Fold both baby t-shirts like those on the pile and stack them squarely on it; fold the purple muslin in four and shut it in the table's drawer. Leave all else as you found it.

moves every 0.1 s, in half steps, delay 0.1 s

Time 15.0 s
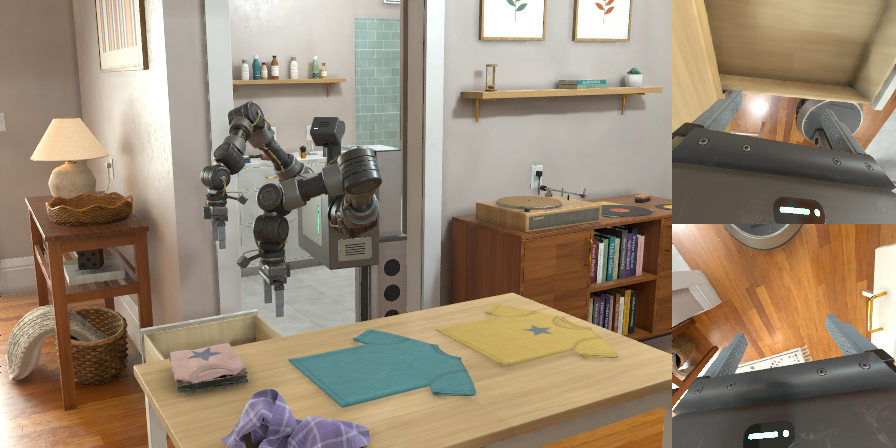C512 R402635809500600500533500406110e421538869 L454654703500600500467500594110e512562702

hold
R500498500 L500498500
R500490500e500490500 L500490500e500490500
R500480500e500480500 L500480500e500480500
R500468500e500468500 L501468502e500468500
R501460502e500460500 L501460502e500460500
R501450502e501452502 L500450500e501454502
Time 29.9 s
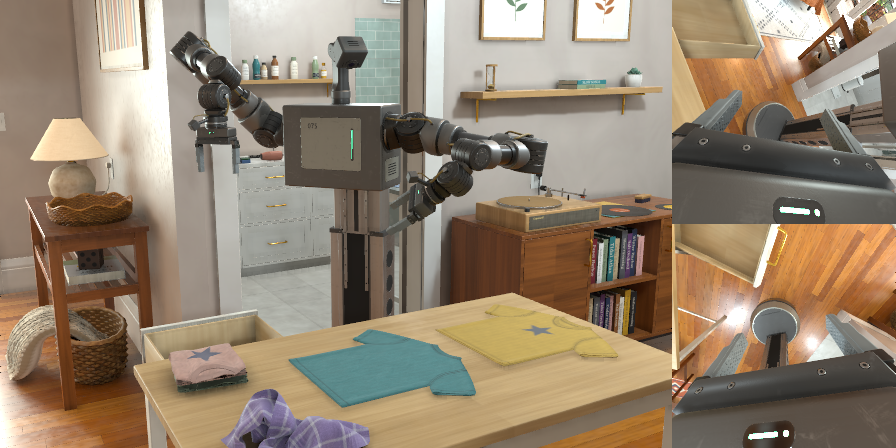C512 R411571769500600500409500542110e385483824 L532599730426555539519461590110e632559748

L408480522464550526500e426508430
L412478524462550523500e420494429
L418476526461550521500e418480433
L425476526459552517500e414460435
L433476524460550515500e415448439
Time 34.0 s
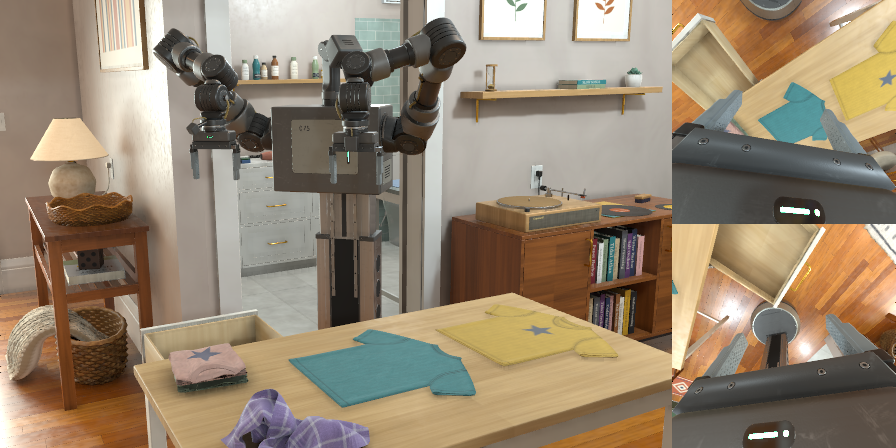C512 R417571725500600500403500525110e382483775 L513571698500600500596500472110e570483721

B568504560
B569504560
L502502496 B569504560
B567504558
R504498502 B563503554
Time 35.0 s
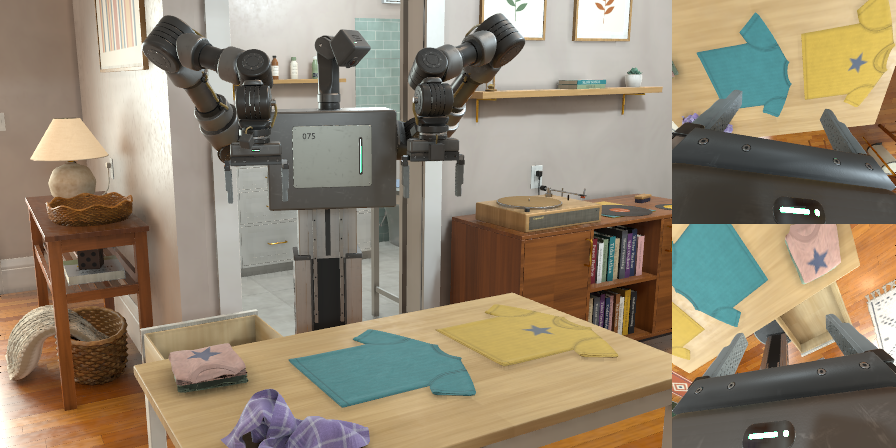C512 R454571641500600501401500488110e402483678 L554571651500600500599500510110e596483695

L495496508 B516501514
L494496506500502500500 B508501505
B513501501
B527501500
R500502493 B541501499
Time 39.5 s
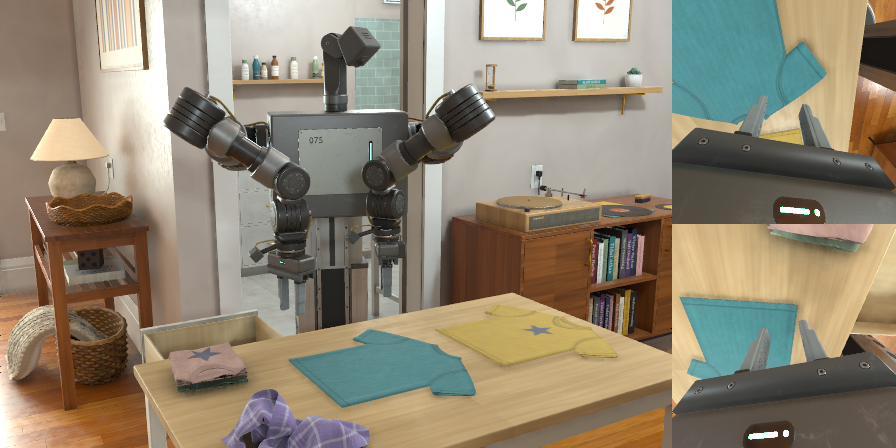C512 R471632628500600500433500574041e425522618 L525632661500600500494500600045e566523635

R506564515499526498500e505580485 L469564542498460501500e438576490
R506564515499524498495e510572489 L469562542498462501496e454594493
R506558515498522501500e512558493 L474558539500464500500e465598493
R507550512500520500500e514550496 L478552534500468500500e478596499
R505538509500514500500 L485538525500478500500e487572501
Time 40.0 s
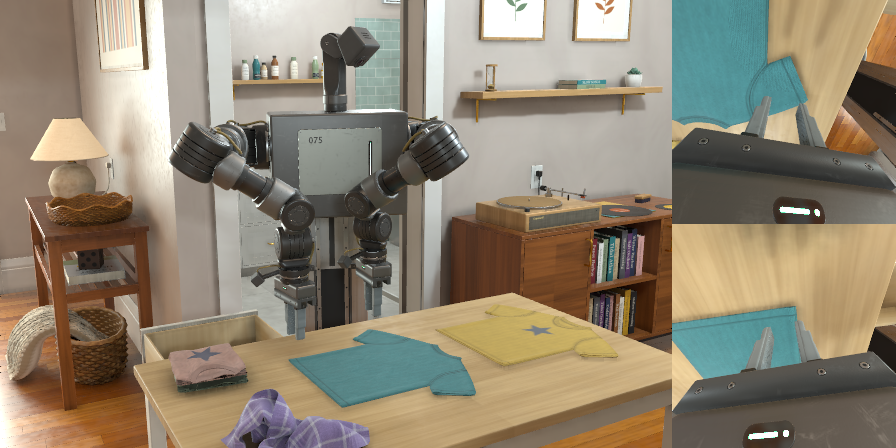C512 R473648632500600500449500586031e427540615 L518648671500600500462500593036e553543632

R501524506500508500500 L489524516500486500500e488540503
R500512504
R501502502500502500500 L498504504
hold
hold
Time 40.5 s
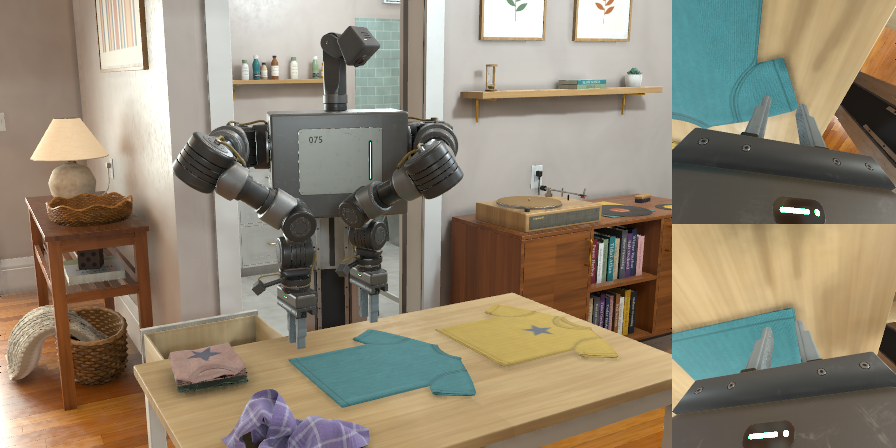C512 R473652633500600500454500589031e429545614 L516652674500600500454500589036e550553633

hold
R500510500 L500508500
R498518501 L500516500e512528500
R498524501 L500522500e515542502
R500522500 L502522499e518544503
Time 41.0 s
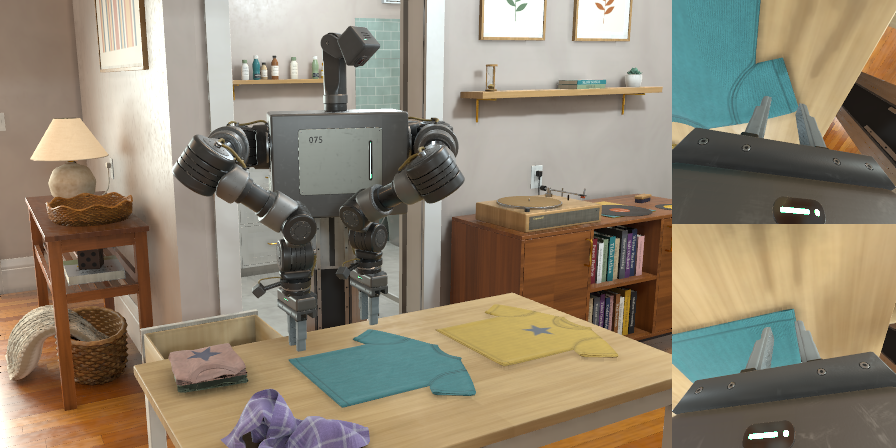C512 R473654633500600500454500589031e429546614 L516654674500600500454500589036e551555633

R502522499 L502524499
R501522502e494530501 L503522501
R499514503e492528502 L501514502498500501500
R498506501e494514501
hold
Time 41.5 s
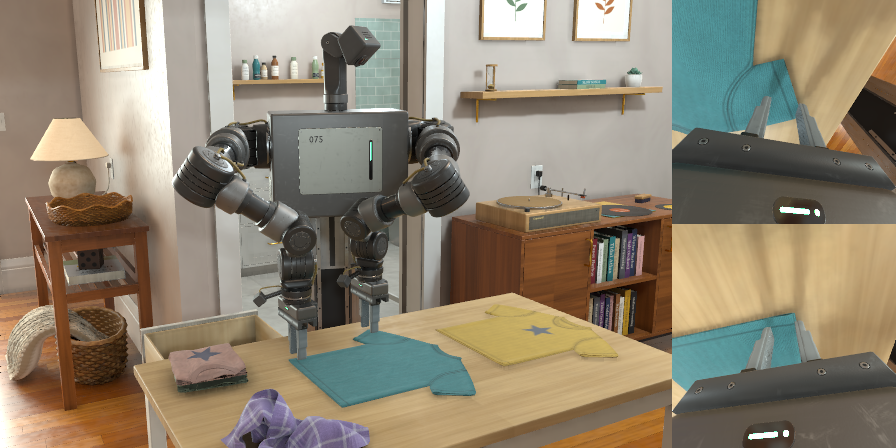C512 R474659633500600500454500589031e428552615 L517659674500600500454500589036e554563634

hold
L500500500
R500502500
L500502500
R500504500 L500504500
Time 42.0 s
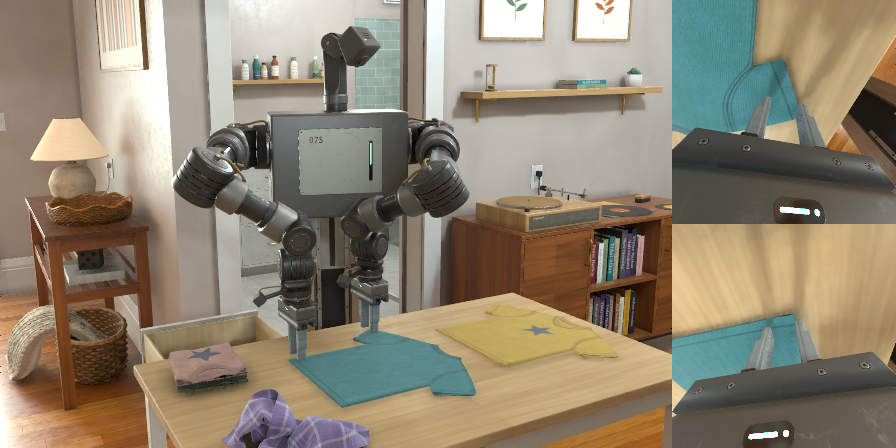C512 R473659633500600500454500589031e428553615 L517659674500600500454500589036e554563634

R500506500 L500506500
R500506500 L500506500
R500506500
L500504500
R501504502 L500504500
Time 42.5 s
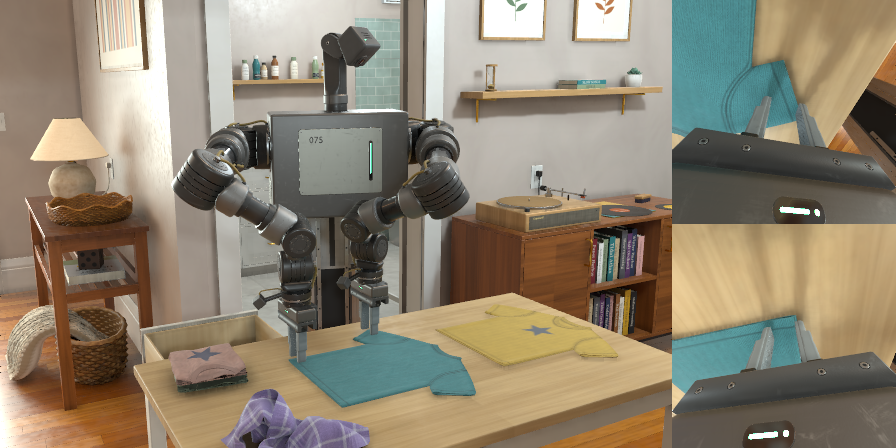C512 R473661633500600500454500589031e428554615 L517660674500600500454500589036e554564634

R501506502 L500506500
L501506502
R500506500 L501506502
R500504500 L500504500
R500504500
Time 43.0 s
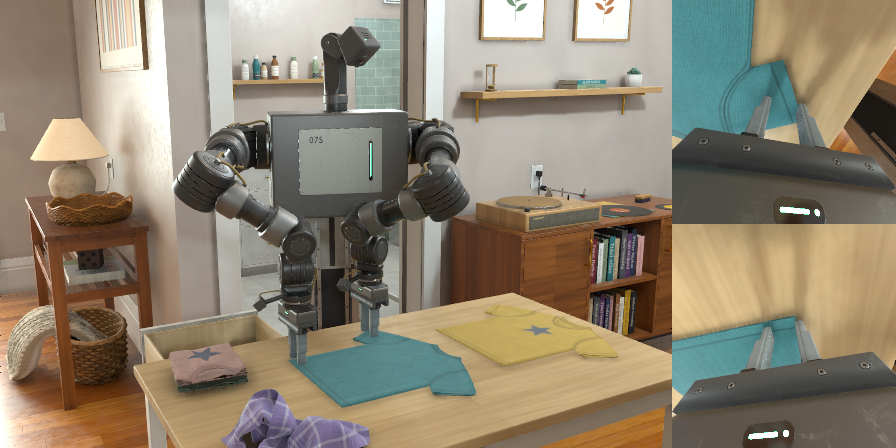C512 R473662633500600500454500589031e428555615 L517662674500600500454500589036e554566634

R500502500499500498497 L500502500
R500500500500500500509
hold
L500500500500500500497
L500500500500500500496
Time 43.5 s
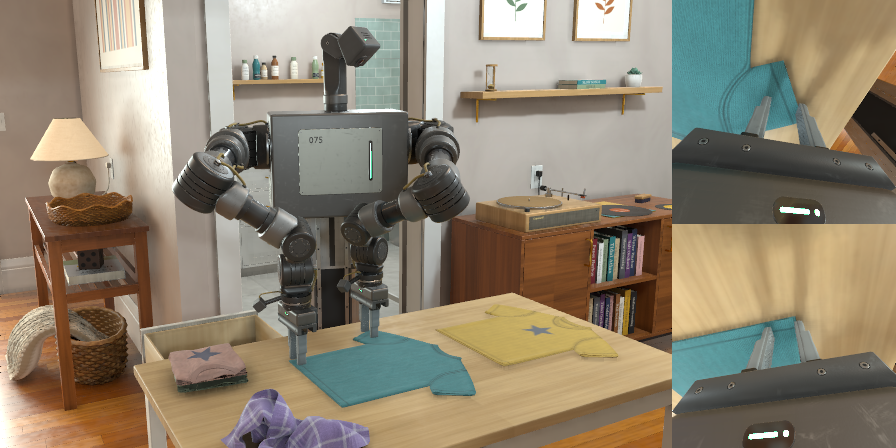C512 R473662633500600500454500589030e428555615 L517662674500600500454500589036e554566634

L500500500500500500509
hold
hold
R500502500
R500504500 L500502500
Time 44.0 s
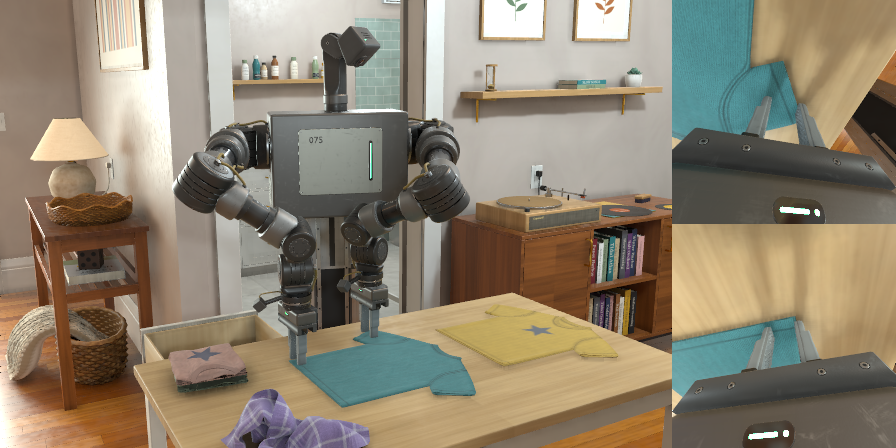C512 R473662633500600500454500589030e428555615 L517662674500600500454500589035e554566634

R500506500 L500504500
L500504500
R500506500 L500504500
L500506500
R500504500
R500504500500500500500 L500504500
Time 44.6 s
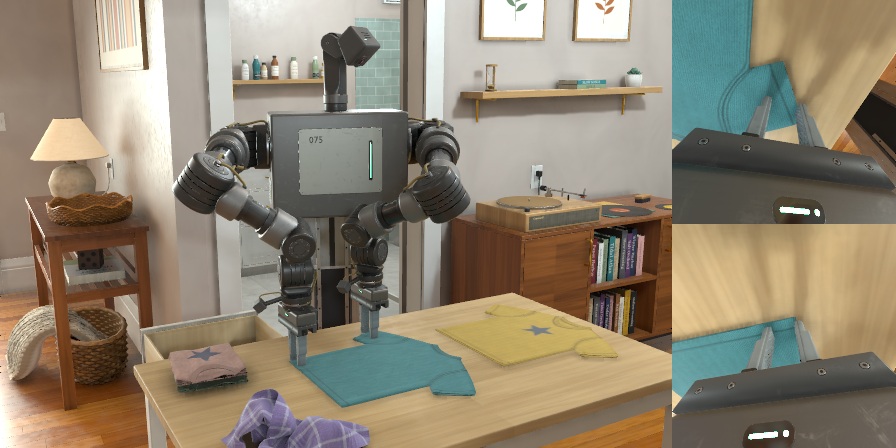C512 R473663633500600500454500589030e428556615 L517663674500600500454500589035e554567634

hold
hold
hold
hold
R500506500
hold
R500504500
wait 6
R500504500500500500495 L500504500500500500494
R501504497 L501504497
R502504496500500500490 L502504496500500500490
R502504496 L503504493
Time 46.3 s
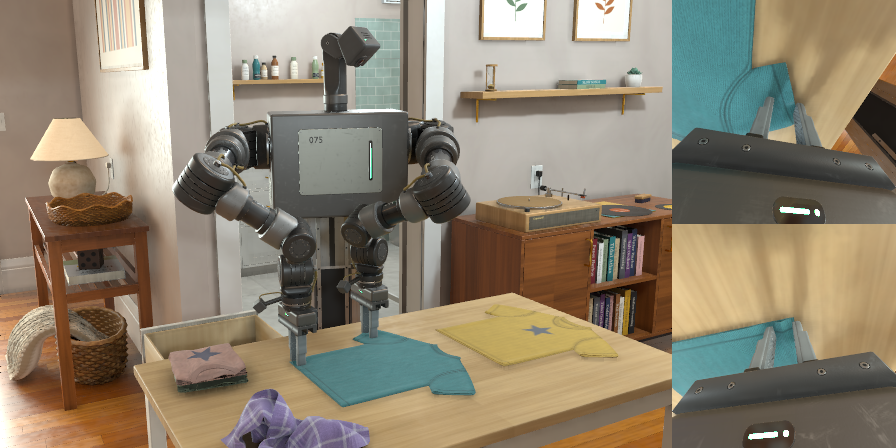C512 R474663633500600499454501589020e428556615 L517663674500600500455500589025e554567634

R502506496502500499497 L505504492500500500494
R503506493 L504504491
R503504493500500500495 L505504492500500500495
R503504493 L505504492
R502504496501500502497 L505504492500500500495
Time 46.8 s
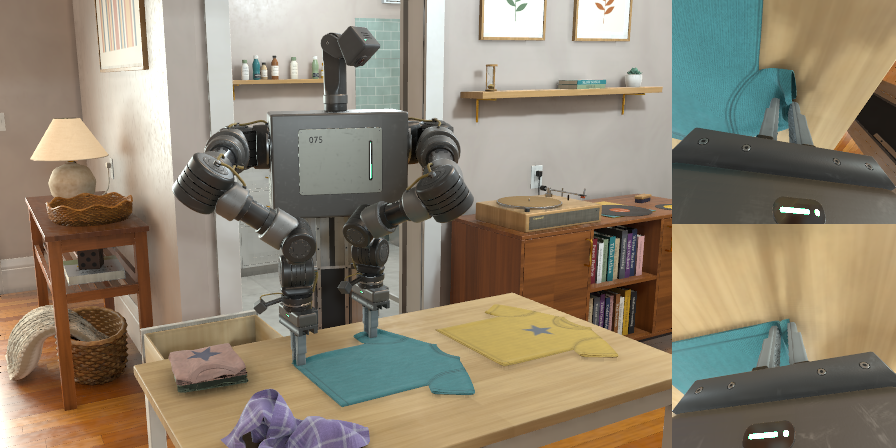C512 R474663632500600499454501589012e428556615 L517663672500600500455500589014e556566634

R503506493 L505504492
R501506495500500500497 L503504493500500500497
R503504493 L502504492
L502506492
L503504493
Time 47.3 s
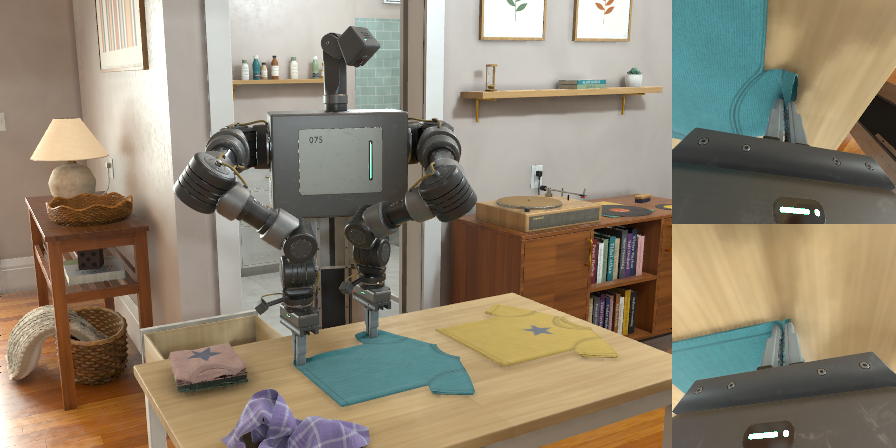C512 R475663631500600499454501589004e429556615 L518663671499600500455500589005e558566634

R501506497
R501506497500500500490
L502506499
R500504500
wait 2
L502504499
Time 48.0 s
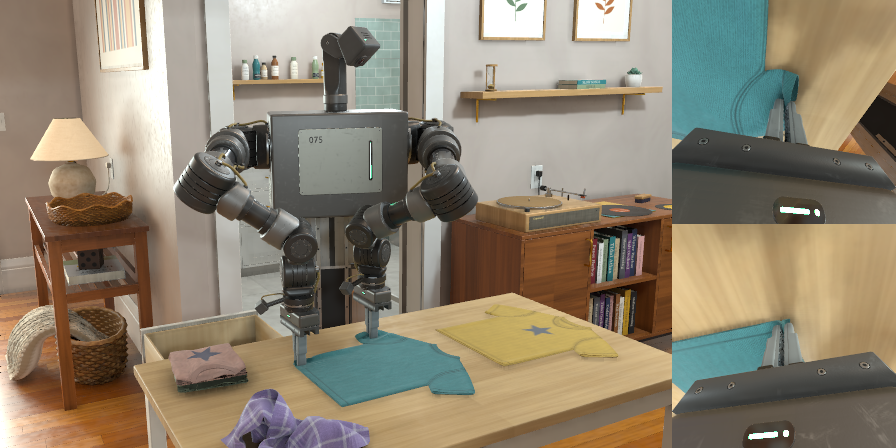C512 R475663630500600499454501589004e429556615 L518663671499600500455500589005e559566634

R499506498
hold
hold
R500504500
L502506499
hold
R500506500
L502504499
hold
hold
L502506499
R500504500
hold
L502504499
R499506498
hold
L502506499
R500504500
hold
R502506499 L502504499
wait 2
L502506499
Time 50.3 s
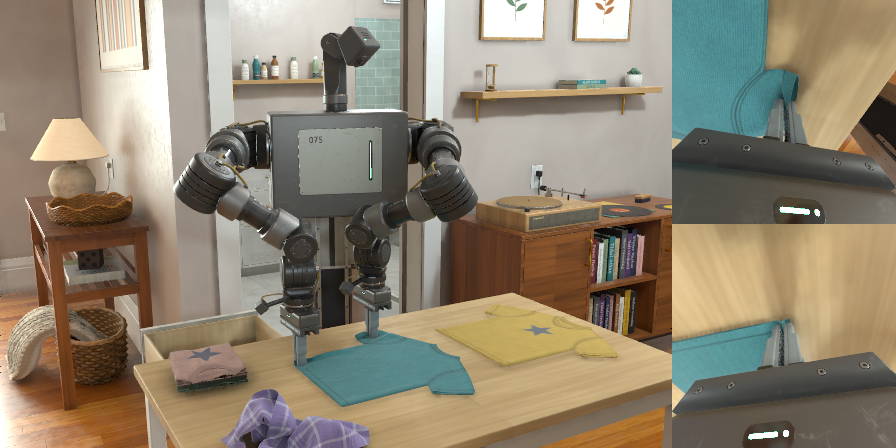C512 R475663630500600499454501589004e429556615 L518663671499600500455500589005e559566634

R500504500
hold
L502504499
R500506500
hold
L502506499
hold
hold
L502504499
hold
hold
R499504498 L502506499
hold
hold
R500506500 L502504499
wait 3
R500504500 L502506499
hold
hold
R500506500 L502504499
hold
hold
R502504499 L502500496
R501502497 L504494495
R502498496503500501500 L505482492
R501492495 L506470490
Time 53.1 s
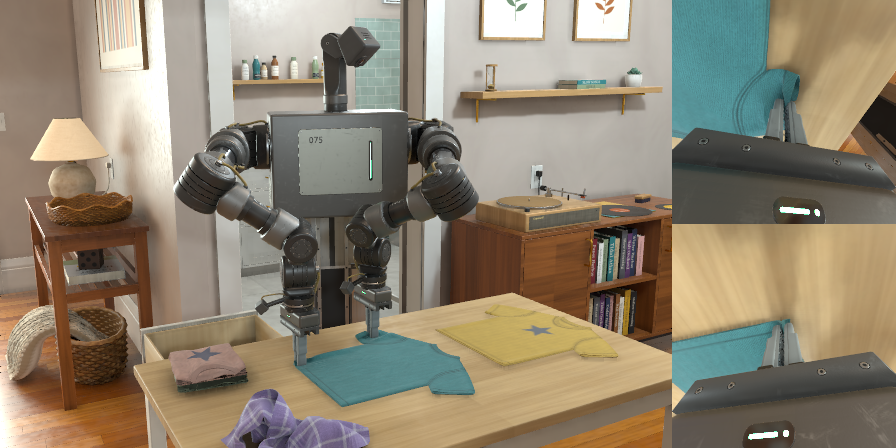C512 R475663630500600500454500589004e429556615 L519662670500600500455500589005e559566634

R503488493503500501500 L507462484502498499500
R503484493503502501500 L510460478503498501500
R505484492507502503500 L513462476507500503500
R506486490510500506500 L514464473510500506500
R507488489513500506500 L515468470513500506500
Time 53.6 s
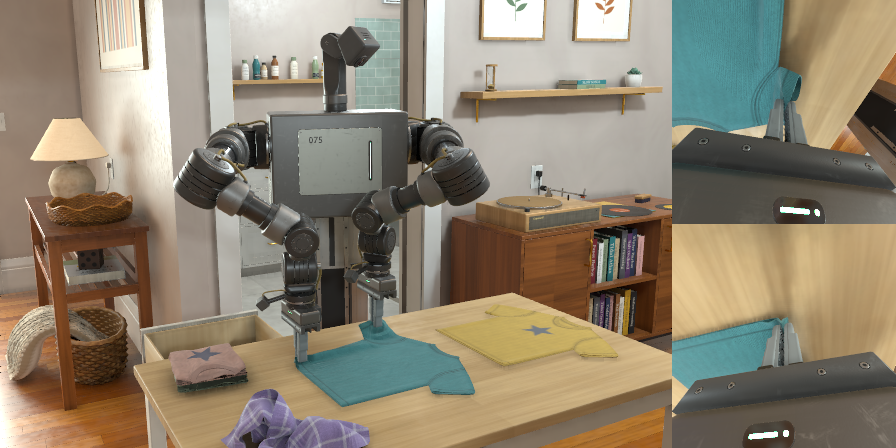C512 R476659629499600504455496589004e429553615 L521653665498600503454497589004e565557632

R506488487513500506500 L517472466513500506500
R506488487513500506500 L518476464513500506500
R506490487513500506500 L518480464513500506500
R508492486514500508500 L520482463514500508500
R508492486514500508500 L519486461514500508500
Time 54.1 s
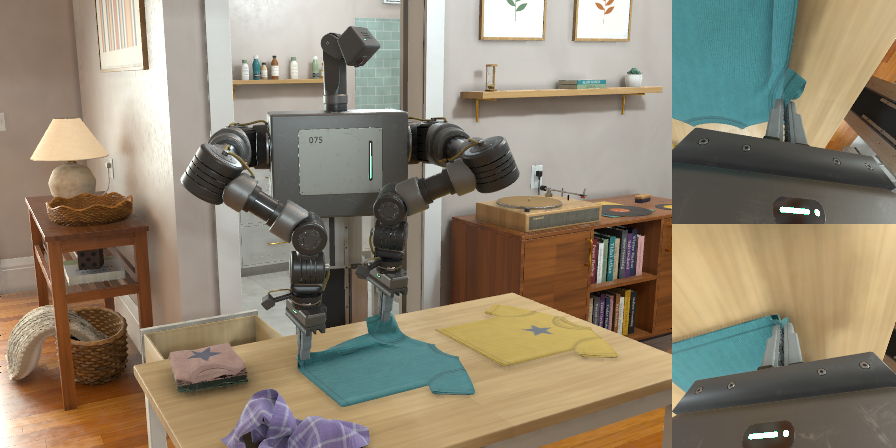C512 R477657625493599515455484588004e433551614 L525646657493599514455485588004e581551633

R508494486514500508500 L522490459513500506500e544486511
R508496486513500506500 L520496460513500506500e534490506
R505500485511500507500 L520500460513500506500
R505500485511500507500 L519504458513500506500
R508500486513500506500 L519506458513500506500
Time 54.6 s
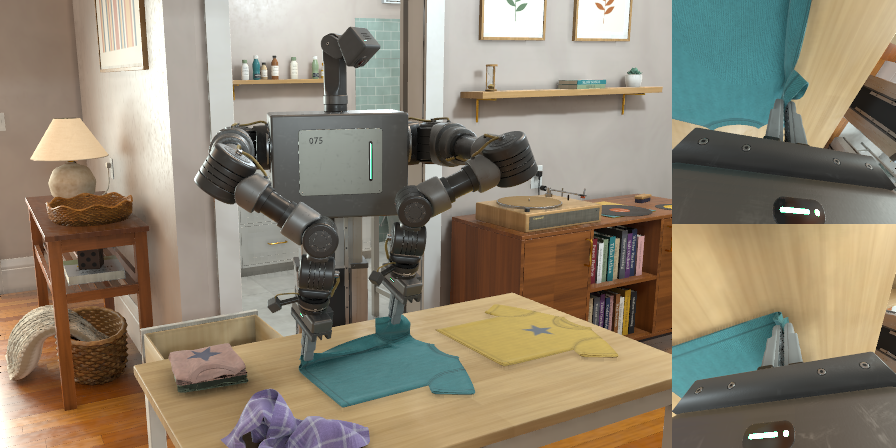C512 R479656622487596525456471585004e440551614 L530645647487596525456472585004e592548636

R508500486514500508500 L519510461514500508500
R505504485514500508500 L520516463514500508500
R506506487513500506500 L519520465513500506500
R504506488513500506500 L517526466513500506500
R507508489513500506500 L514530468513500506500
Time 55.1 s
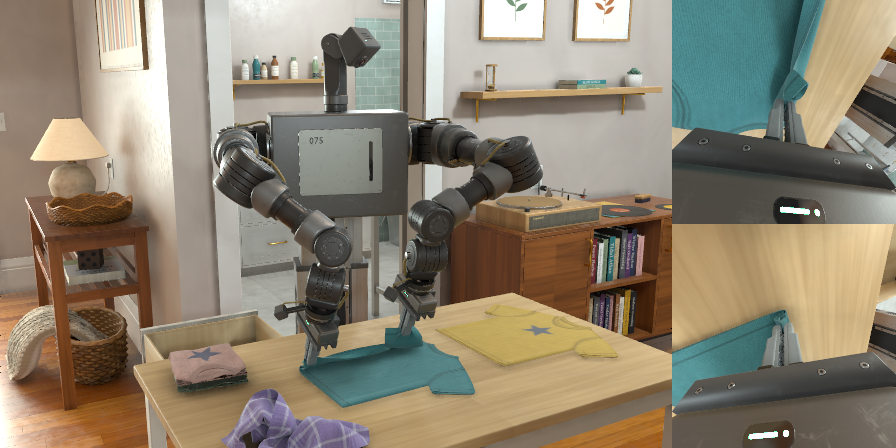C512 R481656618482591536459459581003e450553616 L535648638482591536458459581004e595551637

R506510490511500507500 L513534471510500506500
R507512491508500505500 L512536477507500503500
R503510493507500503500 L510536482504500502500
R502510496 L508534486504500502500
R501508497504500502500 L506526490
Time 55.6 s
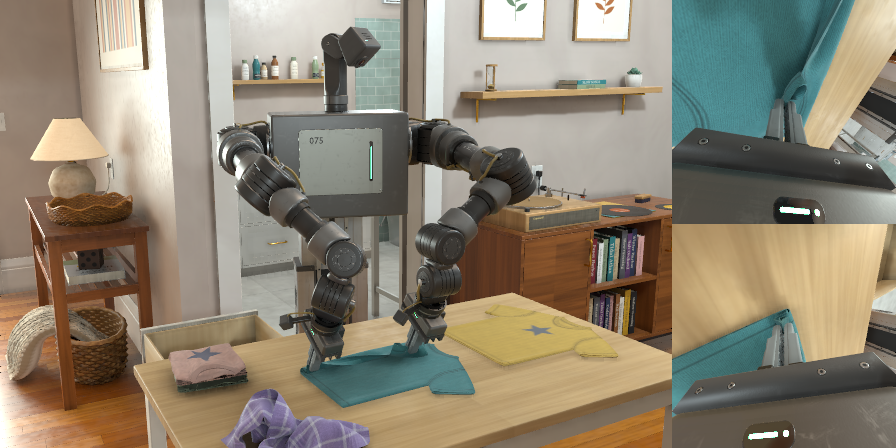C512 R482659616478587544460451578003e460558618 L538657632478588543460452578004e591558636

R501506497 L503516493503498501500
L501508497
L500502500500500500500
L498500501
hold
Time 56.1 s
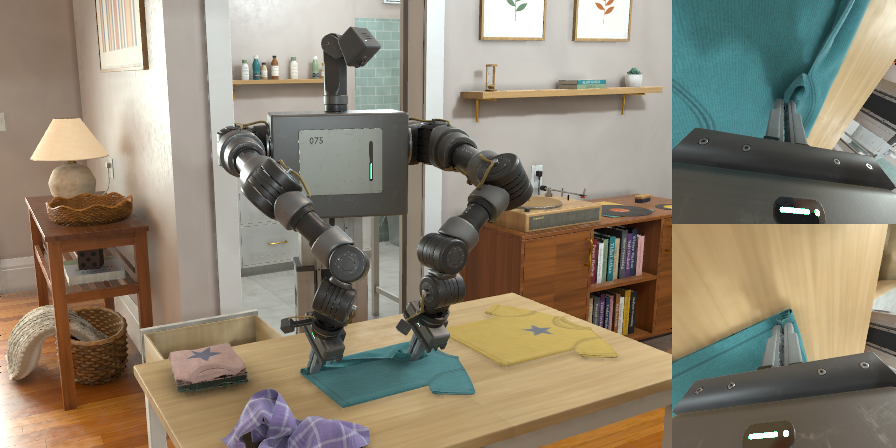C512 R482660615477587545461450577003e463560620 L539660630477587544460450577004e589561636

hold
R498500501 L501500495
L506498490
R499498503 L506496487
R499498503 L506498487501500502500
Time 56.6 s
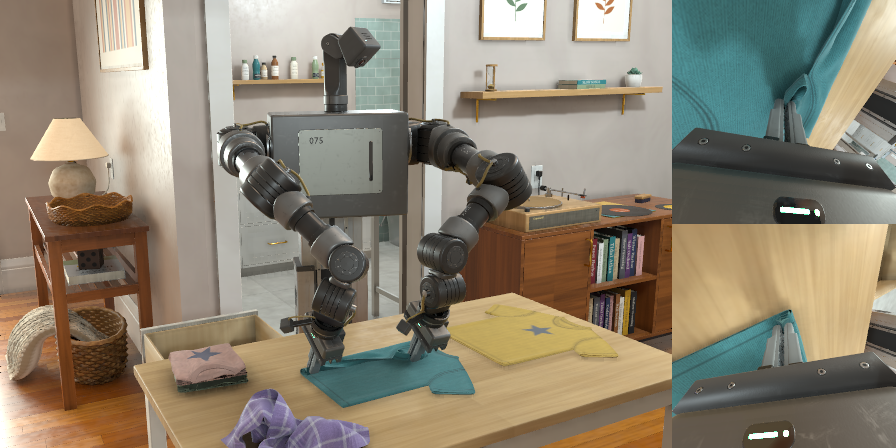C512 R482660616477587545461450577003e462560619 L539659629477587544460450577004e589561636

L504500491
L502500496
hold
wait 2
R499498498497498499510 L502498499496500498505
R502496496495498496511 L502498496495500496511
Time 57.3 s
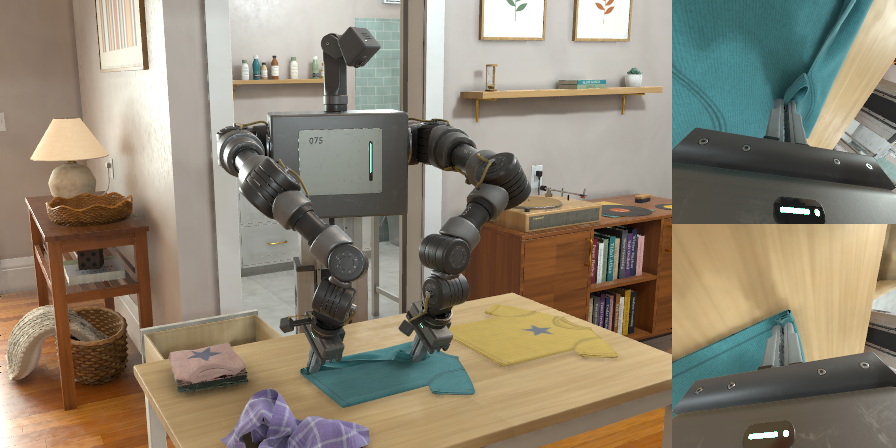C512 R482659616477587545461450577003e462560619 L540659628477586545461450577004e588560636

R503496493492500495500 L503498493492500495500e503488501
R503496493492500495508 L503498493492500495507
R503496493493500497500 L504496495492500495500
R504496495493500497500 L504496495492500495500
L502498496
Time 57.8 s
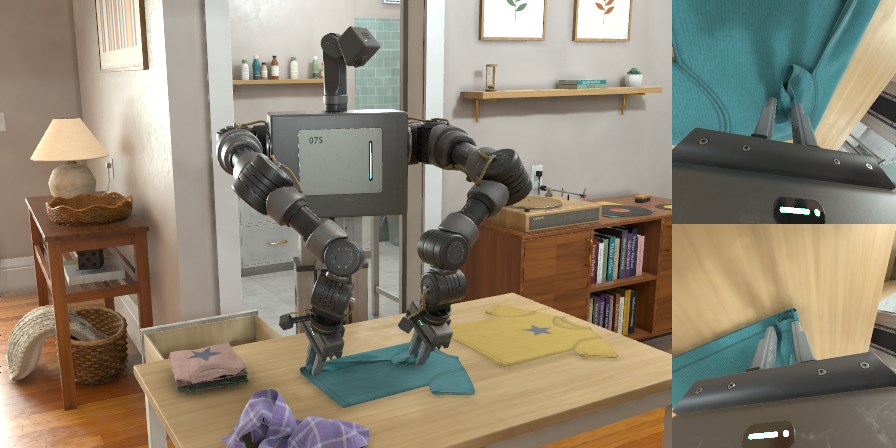C512 R483659614480590539459456580022e458557618 L541659626481590539459456580022e589558636

L501500497497500499500
hold
hold
hold
R501492495496500498500 L502490496497500499500
R506482487490500494500 L506480490491500496500
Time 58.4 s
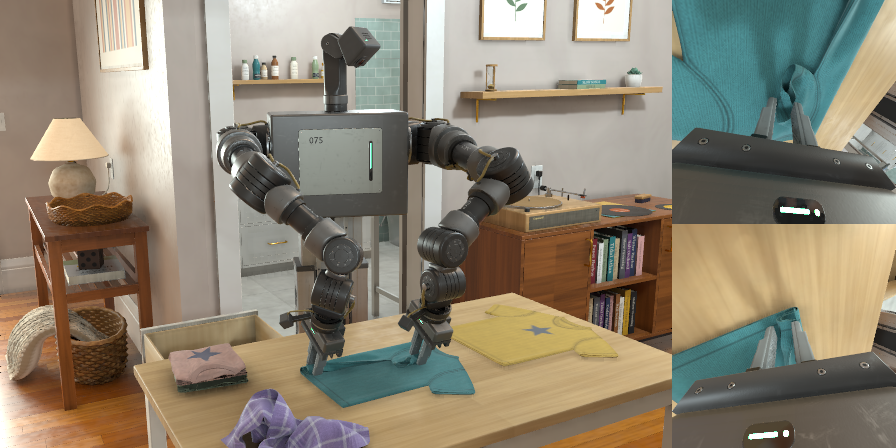C512 R483658614480590538458457580022e457557618 L541658626481591538458458581022e589557636

R511464472482500492500 L514464473483500491500
R519454458474500488500 L521454457477500488500
R530448438470500485500 L533448434471500487500e509440499
R538454424469500483497 L543452421468500486500e504438502
R544466413470500485500e503468501 L549466410470500485500e495456499
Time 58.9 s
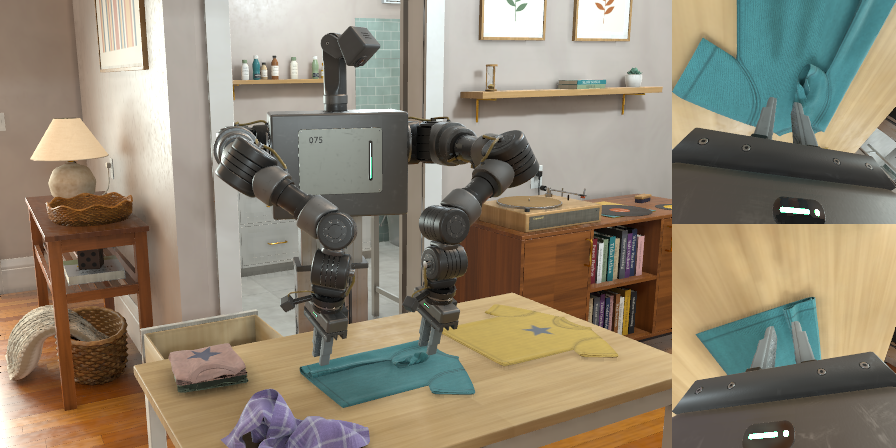C512 R488649604489597520455477586022e451548616 L547649615489597521456476586022e592548636

R545480411473500486500e514482503 L551482407473500486500e489478497
R542490414479500489500e528496504 L546492410478500487500e484490493
R537500425483500491500e533510504 L542500419483500491500
R527500444488500496500 L530500438490500494500
R516502465493500497500 L521500462493500497500
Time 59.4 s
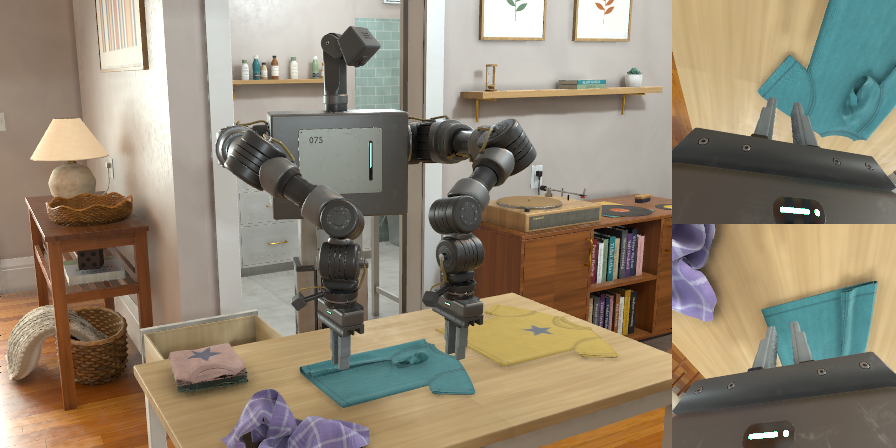C512 R498645584499600502454498589019e455544617 L558645594499600502454497589022e590542636

R509500483496500498500 L510500482
hold
hold
hold
hold
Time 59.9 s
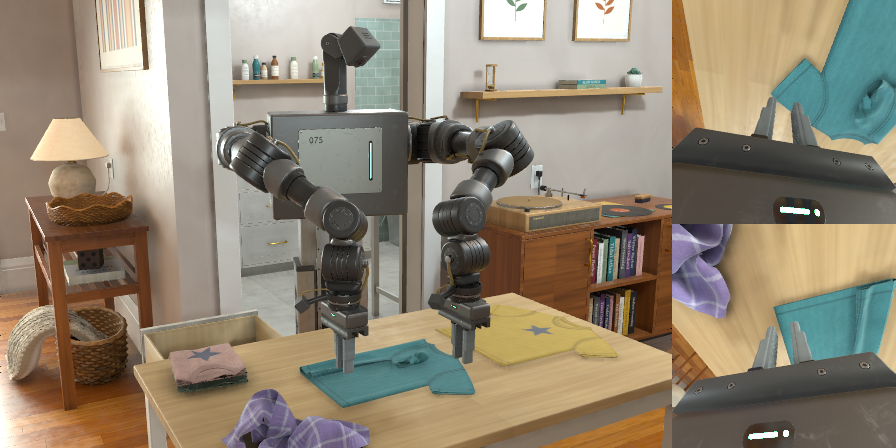C512 R499645581500600500454501589019e458546617 L560645591500600500454500589022e588543635

R500510500 L501508502
R500522500 L501520502
R500540500 L501538502
R502552499e512550504 L501552502
R500560500e514556508 L502560503499500498500e500552500
R500558500e515558510 L502558503e504556502
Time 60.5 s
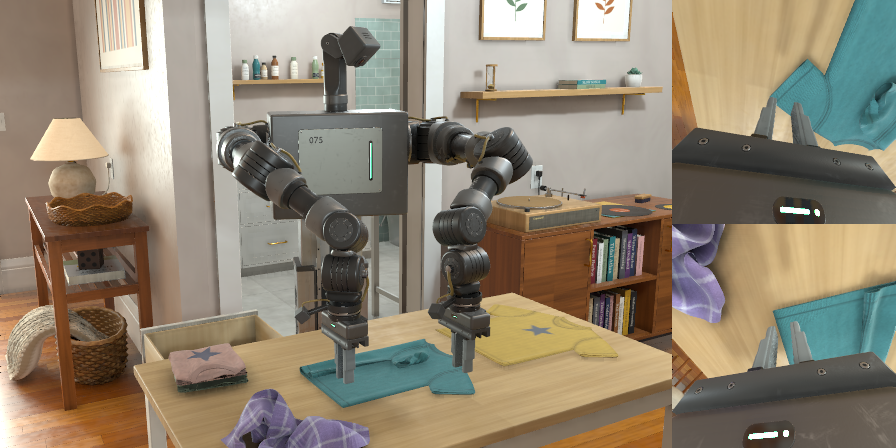C512 R500652581500600500454500589019e459552618 L560652591500600501454499589022e587548635

R500546500500500500500e513548511 L502546503e502546503
R501532502e510536506 L501532502
Re507518503 L500516500
R500506500
hold
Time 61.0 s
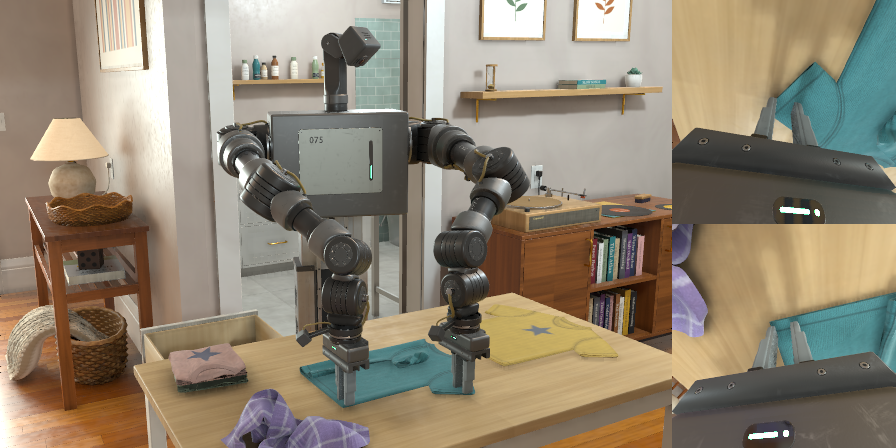C512 R500662581500600500454500589019e462562620 L561662592500600500454500589022e587557635

hold
hold
L500500500
R498502501 L498502501
R498504501 L498504501
R500506500 L500506500
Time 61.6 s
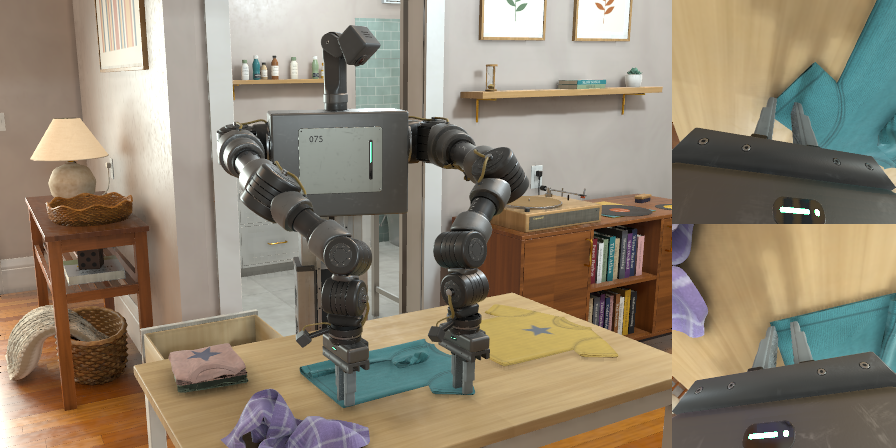C512 R500662580500600500454500589019e462562620 L561662592500600500454500589022e586557635

R500508500 L500508500
R500508500 L500508500
hold
L500506500
hold
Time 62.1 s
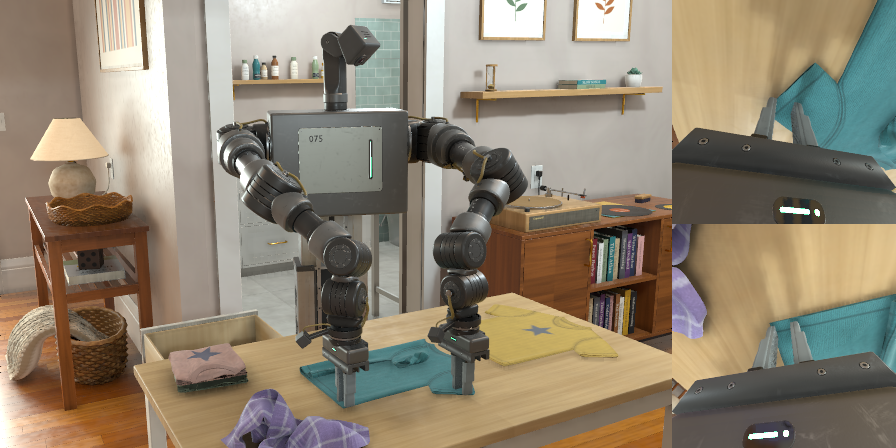C512 R500663580500600500454500589019e463563620 L561663592501600500454501589022e586558635

R500506500 L500508500
hold
L500506500
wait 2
R500506500500500500497 L500506500500500500496
L501506502
R499506503500500500492 L499506503500500500490
R498506504 L499506505
R498506504 L497508507501500502497
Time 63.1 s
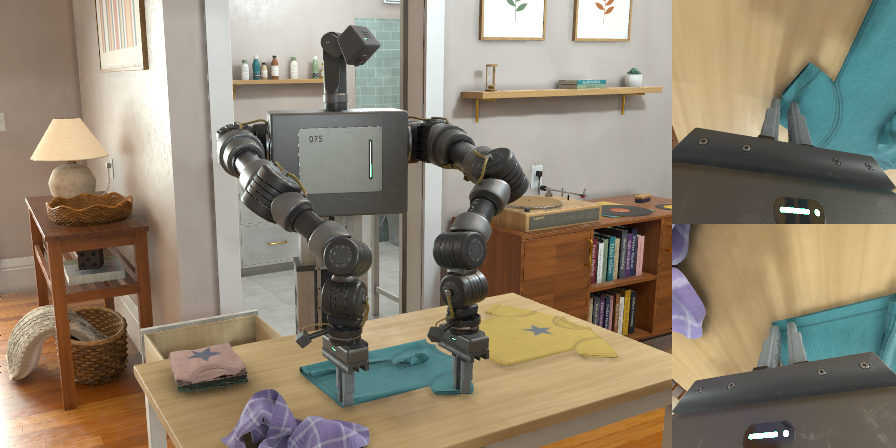C512 R500663581500600499454500589011e463563620 L561663592501600499454501589012e587558635

R497506507502500499497
R497506507 L497506507500500500497
R499506505500500500497 L497506507
R498508504 L497508507502500499495
R498506504
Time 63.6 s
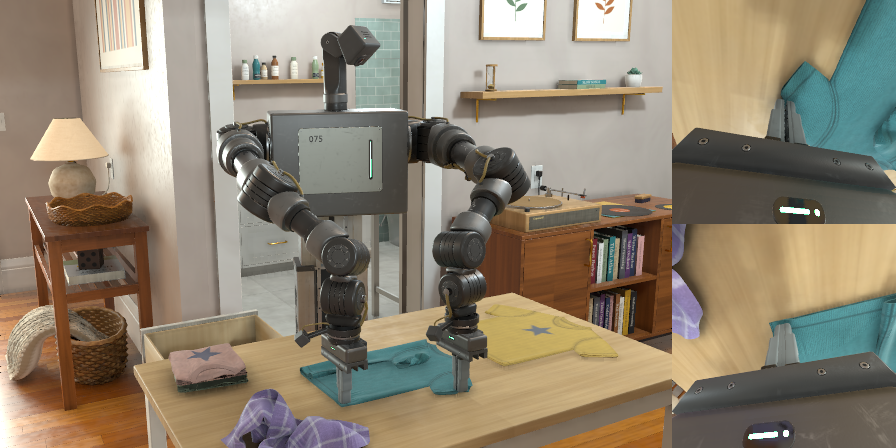C512 R499663582500600499454501589000e461562620 L560663593500600499454501589000e588558636

hold
L499506503
R498508501
hold
hold
R498506501 L499508503
hold
hold
R498508501 L499506503
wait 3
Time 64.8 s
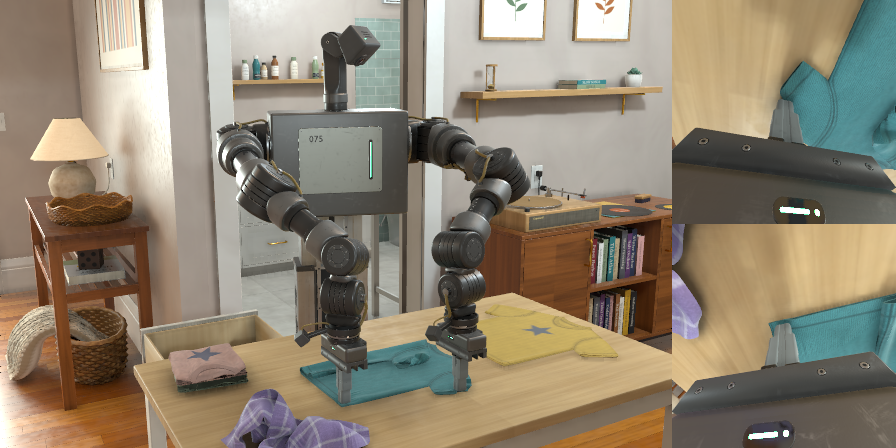C512 R499663582500600499454501589000e460562619 L560663593501600499454501589000e587558636

R498506501 L501508502
hold
hold
R498508501
hold
L499506503
hold
L501508502
R498506501
hold
hold
R498508501 L501506502
hold
hold
L500508500
hold
R498506501
hold
R498508501
hold
L501506502
hold
hold
L500508500
hold
R498506501
hold
R498508501 L501506502
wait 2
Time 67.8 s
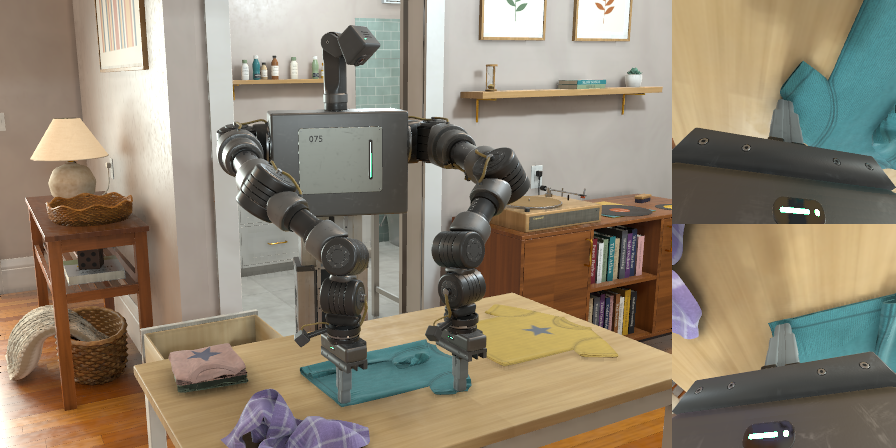C512 R499663582500600499454501589000e460562619 L560663593500600499454501589000e587558636

L500508500
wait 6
L501506502
hold
hold
L500508500
R498506501
hold
hold
hold
R500504500503500501500 L501506502
R498500501 L501502502
R498494501 L501496502501500502500
R498488501502502499522 L499490503501500502525
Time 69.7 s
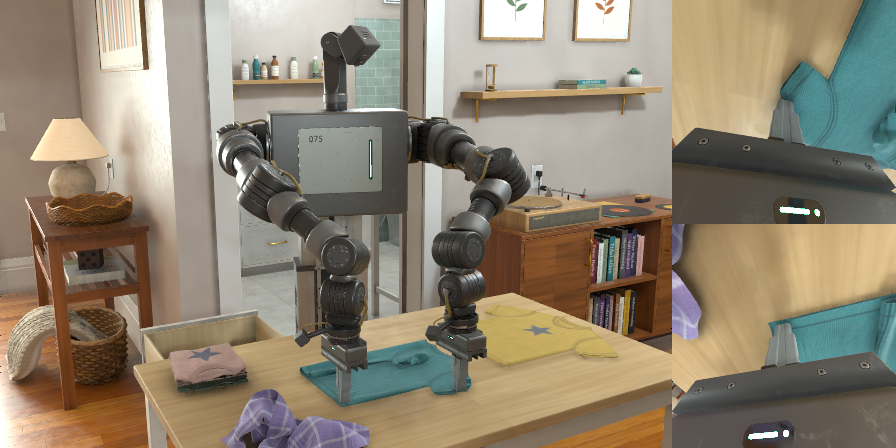C512 R499663582500600500454500589000e461562619 L560662593500600500454501589000e588558636

R500482500 L498484504
R501482502500500500531 L497482502500500500535
R501484502 L497484502
R500490500 L498490501
L498496501
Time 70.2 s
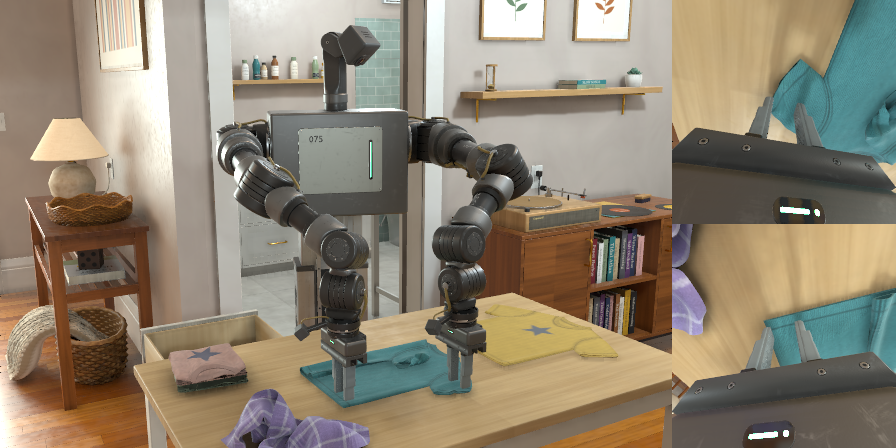C512 R499659582500600501454500589031e459559619 L559659594500600500454500589035e589555636

hold
R501500502
R501500502 L500500500
hold
R500504500 L498504501
R502510499 L498510504
